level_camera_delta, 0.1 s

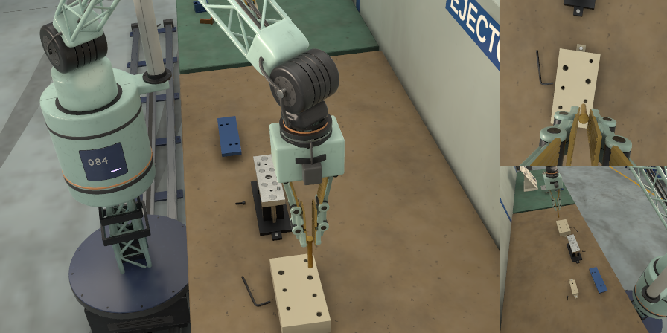R 53 863 864, 1 100 -2, 99 -1 11, 13. Base. Camera 1944, -5 62 78, 100 7 0

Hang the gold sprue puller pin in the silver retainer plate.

R487497552502500501494 B500500500
